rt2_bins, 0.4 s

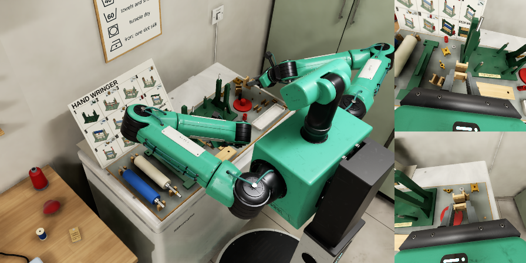R 558 -343 130, 73 14 -67, 18 -98 0, 28. L 444 48 137, 75 4 -66, 6 -100 0, 28. Camera -268 775 1267, 49 -46 -74, -67 -74 2

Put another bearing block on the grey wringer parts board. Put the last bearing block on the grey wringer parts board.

0 131 97 78 127 127 132 255 120 128 73 128 128 125 255
